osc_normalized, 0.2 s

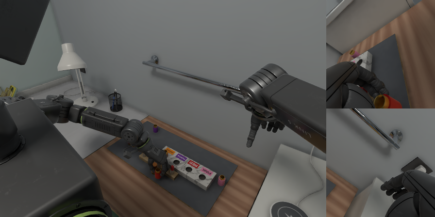R 541 -174 1133, 0 0 -100, 100 0 0, 81, tips 13 -10 103, 18 89 104, 3 90 105, -11 90 102, -24 88 86. L 435 110 838, 0 -1 -100, -50 86 0, 20, tips 13 -22 104, 20 -55 105, 6 -54 105, -8 -34 52, -17 -33 48. Base. Camera 79 -296 1478, 58 61 -54, 72 -70 -1

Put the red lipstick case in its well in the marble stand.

[-0.002, 0.002, 0.001, 0.000, 0.000, 0.000, -1.00, 0.000, 0.000, 0.000, 0.000, 0.000, 0.000, 0.000, 0.000, 0.000, 0.000, 0.000, 0.000, 0.000, 0.000, 0.000, 0.108, -0.066, 0.211, 0.000, 0.000, 0.000, 0.87, -0.003, -0.007, -0.002, 0.000, 0.000, 0.000, 0.000, 0.000, 0.000, 0.000, 0.000, -0.008, -0.003, 0.000, -0.009, 0.000, 0.000, 0.000]
